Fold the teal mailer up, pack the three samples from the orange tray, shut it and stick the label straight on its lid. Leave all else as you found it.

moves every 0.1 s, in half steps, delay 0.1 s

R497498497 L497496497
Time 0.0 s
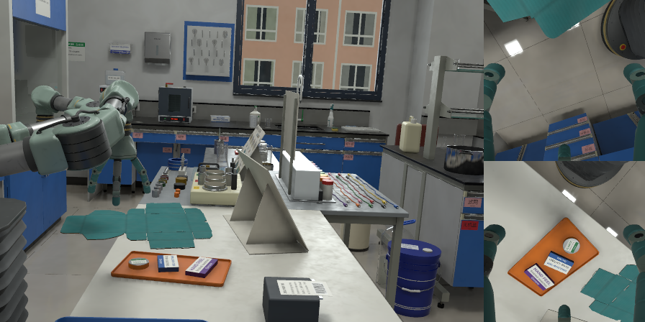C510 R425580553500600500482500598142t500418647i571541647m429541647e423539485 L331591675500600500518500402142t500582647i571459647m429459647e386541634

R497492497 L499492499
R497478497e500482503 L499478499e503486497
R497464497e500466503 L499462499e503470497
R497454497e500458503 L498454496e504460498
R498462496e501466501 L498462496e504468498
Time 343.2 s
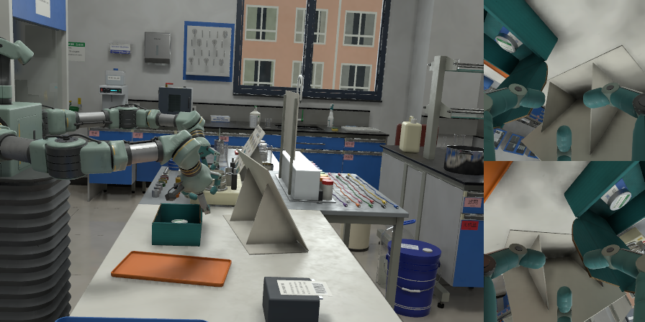C510 R478595599523574563475442578047t500468633i527516633m473516633e398556536 L472595698530574440515559580047t500532632i527484633m473484633e384551747

hold
hold
R496496499 L493496499
hold
hold
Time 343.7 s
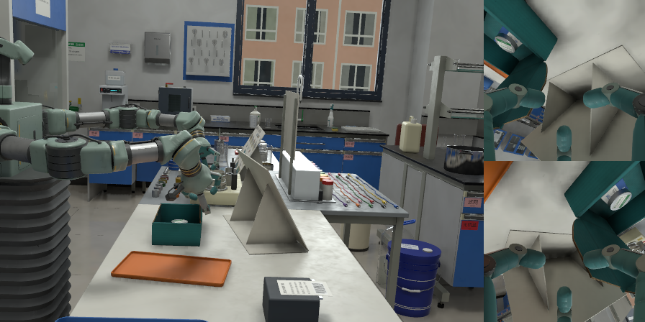C510 R478595599523574563475442578047t500468633i528516633m473516633e398556536 L472595698531574440515559580047t500532632i527484633m473484633e384551747

hold
hold
R489498512500504500500 L491496472
R481498523501506499500i499500500m501500500 L489496445500498500500i499501500m500501500
R481496534t500502499i496498498m504498498 L489496428
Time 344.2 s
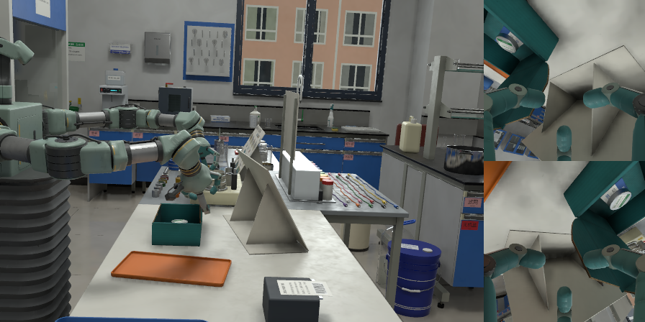C510 R477595600524574563476442578047t500468633i528516633m473516633e398556536 L471595696531574440514559580047t500532632i527484633m473484633e384551747

R488496538t500502500i498499500m502499500 L493496429t500498500i498501500m502501500
R494498541t500503499i495497498m504497498 L496496438i496502498m504502498
R495498540t500501500i498499501m502499501 L499498446i497502500m503501500e518494473
R495498528t500502500i497498501m503498501 L498498465t500497500i496503500m504502500
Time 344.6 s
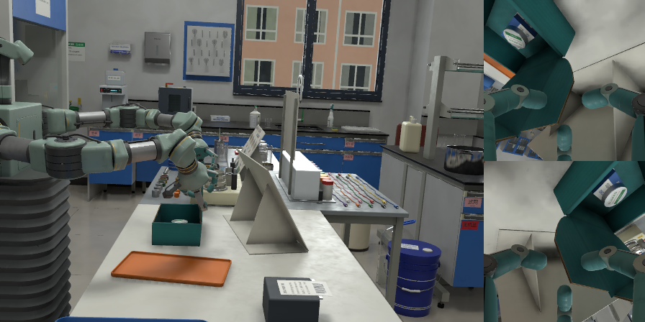C510 R476595607525574563477442578040t500471632i523514632m476514631e398556537 L471595683531574440514558580041t500530632i524486632m475486632e386549744

R493496513t500506500i497498501m503498501 Lt500494500i493504501m507504501
Ri496498500m504498500 L494496494t500494500i496502500m504502500
R492496500t500508500i493496500m507496500 L491496497t500491500i493504500m506504500
Rt500510500i491494500m510494500 Lt500502500m509505500
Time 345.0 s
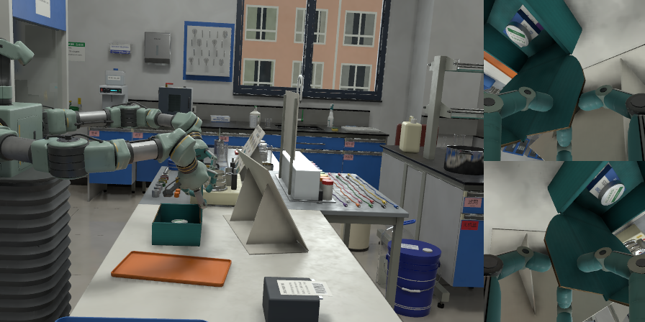C510 R475595609525574563477441578032t500476632i520512633m479512632e398556537 L471595681531574440514559580031t500524633i520489633m480488632e387548743

R493498502t500503500i496497500m504498500 L493498499m504502500
R493498502t500502500i495497500m504497500 L494498497i496503500m504502500
R493498502t500502500i495498500m504497500 L494498497i496502500m504503500
Li496502500
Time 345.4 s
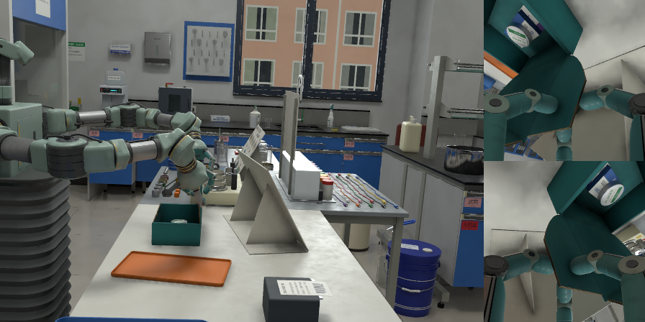C510 R474595609525574563477442578018t500481632i514508633m486508633e398556537 L470595680531574440514559580024t500527633i515492633m485491633e386548744

Rt500504500i500500499m505498500 Li495502500m504503500
Rt500505500m505498500 Li495503500m505502500
Rt500505500m505498500 Lt500503501i499500500m505502500
Rt500505500m505497500 Lt500505501i500500499m505502500
